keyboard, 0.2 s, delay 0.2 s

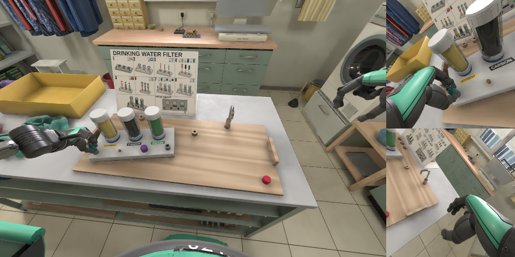R 427 262 309, -1 100 2, -39 -2 92, 44, tips 15 17 124, 24 76 125, 7 76 126, -10 40 66, -21 39 60. L -395 466 332, 2 100 5, 23 5 -97, 10, tips 15 -35 124, 24 -59 125, 7 -61 125, -10 -43 56, -22 -42 51. Base. Head 7 45. Camera 1393, -1 73 68, 100 1 0

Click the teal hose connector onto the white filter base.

L> d1 r7 z3 thumb -1 5 2 index 0 -3 1 middle 0 -4 1
